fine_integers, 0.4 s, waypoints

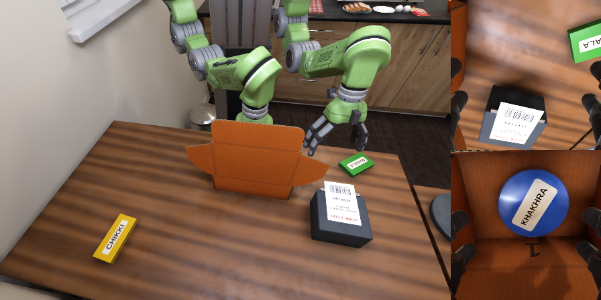R 506 56 113, 2 0 -100, 12 99 1, 106, tips 19 -61 147, 18 61 147, -18 60 147, -18 -61 147. L 481 283 129, 15 3 -99, -16 99 0, 120, tips 19 68 146, 18 -68 147, -18 -68 147, -18 68 147. Base. Camera 905 32 597, -64 -8 -76, -8 100 -4
50609,5648,11286,1891,31135,88,10583,1881,-6083,14676,1842,6101,14699,-1842,6048,14656,-1842,-6096,14680,48125,28336,12922,-2469,29772,192,12026,1859,6827,14648,1842,-6799,14688,-1842,-6841,14688,-1842,6798,14690,0,0,0

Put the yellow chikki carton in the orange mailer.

46853,-7448,13155,2264,30262,264,8569,1878,-5075,14680,1842,5055,14694,-1842,4833,14652,-1842,-5120,14673,48096,28225,12993,-2468,29769,229,12010,1865,6824,14719,1842,-6835,14678,-1842,-6877,14677,-1842,6833,14680,4,3,-2
